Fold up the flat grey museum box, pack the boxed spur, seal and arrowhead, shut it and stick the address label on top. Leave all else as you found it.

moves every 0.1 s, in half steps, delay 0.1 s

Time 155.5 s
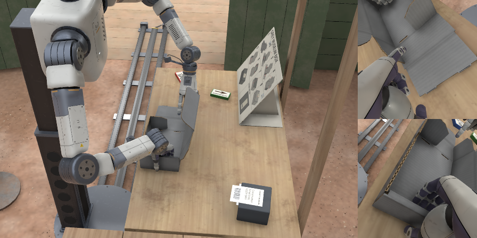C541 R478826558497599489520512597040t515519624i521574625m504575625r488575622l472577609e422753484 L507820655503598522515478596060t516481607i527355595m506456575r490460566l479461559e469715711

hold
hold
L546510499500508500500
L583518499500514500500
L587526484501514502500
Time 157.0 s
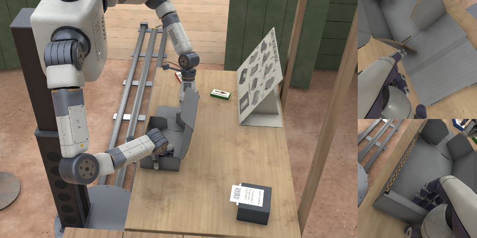C541 R478826558497599489520512597040t515519624i521574625m504574625r488575622l472577609e422753484 L503822645502596527505472596059t516481607i525357598m506456575r490460566l479461559e474716706

L446488441510462502500i506497495
L459490444507460501500
Ri500502501 L467492447505458502500i502498497
L474494453505456502500i497501501
L477496451503458503500i493503504
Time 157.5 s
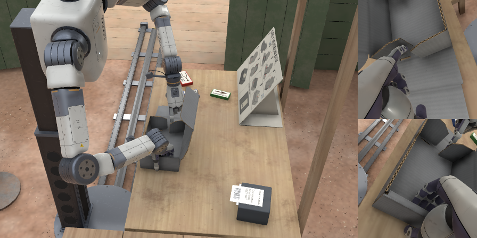C541 R478826558497599489520512597040t515519624i521574626m504575625r488575622l472577609e422753484 L489819633491594533475466591060t516481607i531354593m506456575r490460566l479461559e471721706

L482498451503458503500i491505507
L489500452503458501500i491503504
L498500453503458501500i494503503
L501500455503460501500i500499499e505530469
L504500470503472501500i507495495
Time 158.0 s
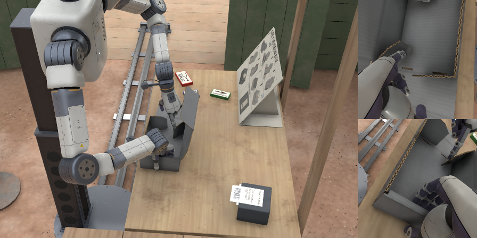C541 R478826558497599489520512597040t515519624i521574626m504575625r488575622l472577609e422753484 L484818620477593529444463574057t516481607i520361601m506456575r490460566l479461559e470732699

L506498489500490500500i510494493
L503490516497510497500i510497496
Ri499502500 L500482538490526493500i510497496
L502482552488534492500i505497496
L507488554488538492500i498496495
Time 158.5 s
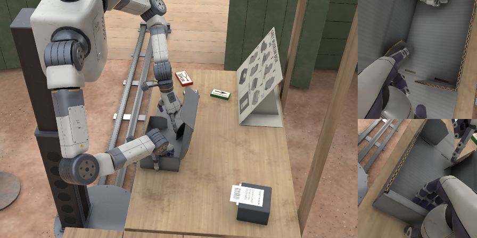C541 R478826558497599489520512597040t515519624i521575625m504575625r488575622l472577609e422753484 L484816622480594527444467576059t516481607i534356596m506456575r490460566l479461559e468727705

L512500554489538494500i491496495
L517508552487536495500i491496495
L520512552487536495500i491498497
Ri499501502 L523514553487536495500i498500500
L524514553486538498500i501502504
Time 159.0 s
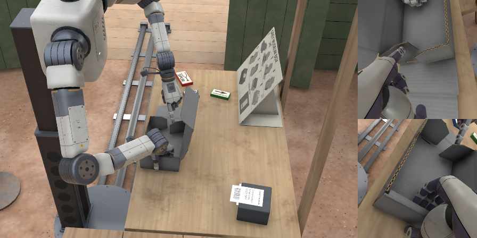C541 R478826558497599489520512597040t515519624i521575625m504574625r488575622l472577609e422753484 L486816634492597521467477591062t516481607i525352591m506456575r490460566l479461559e465719712

L525516550486536498500i503504506
L518526543486532498500i502503503
L503540534486526498500i501500500e493506503
L490552531484526499500i501500500e466540507
L484554532482524499500i500501501e448554511
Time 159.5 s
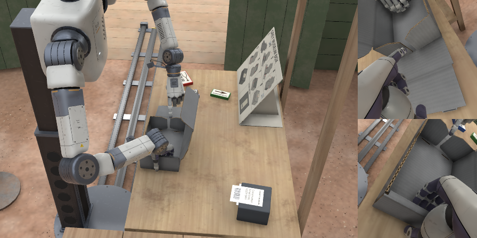C541 R478826558497599489520512597040t515519624i521574625m504574625r488575622l472577609e422753484 L490822646499600509494491599060t516481607i526355595m506456575r490460566l479461559e465714715

L488538521486518498500
L495518509
Ri500502502
hold
hold
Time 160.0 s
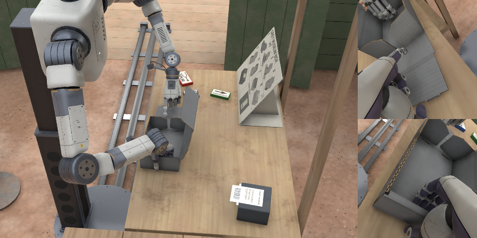C541 R478826558497599489520512597040t515519624i521574626m504575625r488575622l472577609e422753484 L487829650501600502504498600059t516481607i526356597m506456575r490460566l479461559e459719715

L504508498
L504516498
Ri500503500 L504520498
L503518497
L501512484
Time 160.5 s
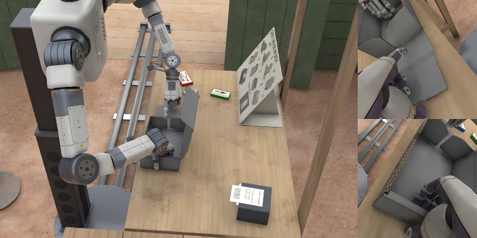C541 R478826558497599489520512597040t515519624i521574626m504575625r488575622l472577609e422753484 L488831650501600502504498600059t516481607i526356597m506456575r490460566l479461559e459721714

L500506471
L498502468
L499502474
L498496477
L500490480
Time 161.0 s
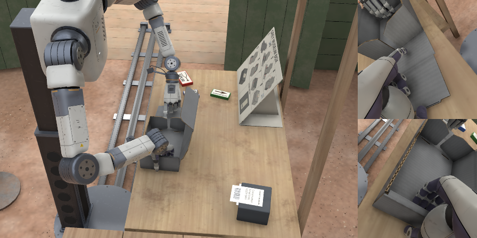C541 R478826558497599488520512597039t515519624i521573625m504574625r488575622l472577609e422753484 L487832646501600502504498600062t516483608i526356597m506456575r490460566l479461559e462722713

L500480485
Rm500502501 L501470484e510476507
Ri500506502 L501464482e513474505
L501462478e513472505
Ri500507503m500503502 L498462472e512476503
